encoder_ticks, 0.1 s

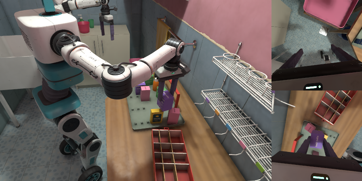R joints 101 92 -97 102 -89 94 118, 360 -519 174, 0 0 -100, -95 32 0, 53. L joints 96 44 -86 85 -86 99 -138, 521 257 226, 0 0 -100, 0 -100 0, 128. Torso joints 387. Base. Camera -160 -888 687, 52 60 -61, 76 -65 2
3201,3092,942,3205,1031,3117,3396,53,3142,2544,1069,3016,1067,3169,477,128,387,0,0,2048

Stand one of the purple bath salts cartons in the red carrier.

3210,3136,951,3149,1019,3134,3380,47,3145,2544,1070,3016,1069,3172,478,128,385,0,0,2048
